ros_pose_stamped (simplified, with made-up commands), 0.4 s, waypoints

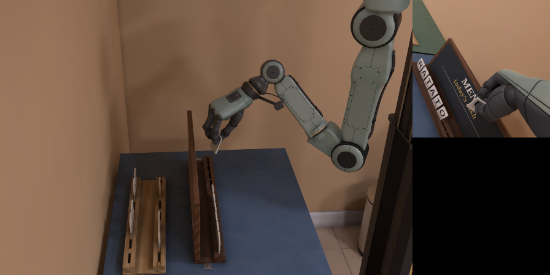R 487 -87 242, 27 -11 -96, 89 41 20, 1, tips 19 49 148, 30 69 150, 8 69 149, -14 52 67. Camera 616 1314 1060, -6 -86 -50, -100 6 0
pose: {position: {x: 0.4872, y: -0.0865, z: 0.2420}, orientation: {x: 0.541, y: 0.828, z: 0.026, w: 0.145}}
gripper: {position: 0.0011}
thumb: {thumb_x: 0.0194, thumb_y: 0.0485, thumb_z: 0.1478}
index: {index_x: 0.0304, index_y: 0.0686, index_z: 0.1496}
middle: {middle_x: 0.0082, middle_y: 0.0688, middle_z: 0.1489}
ring: {ring_x: -0.0138, ring_y: 0.0520, ring_z: 0.0675}

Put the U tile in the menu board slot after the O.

pose: {position: {x: 0.4881, y: -0.1045, z: 0.1235}, orientation: {x: 0.698, y: 0.713, z: 0.050, w: 0.054}}
gripper: {position: 0.0000}
thumb: {thumb_x: 0.0197, thumb_y: 0.0536, thumb_z: 0.1464}
index: {index_x: 0.0299, index_y: 0.0648, index_z: 0.1483}
middle: {middle_x: 0.0079, middle_y: 0.0651, middle_z: 0.1472}
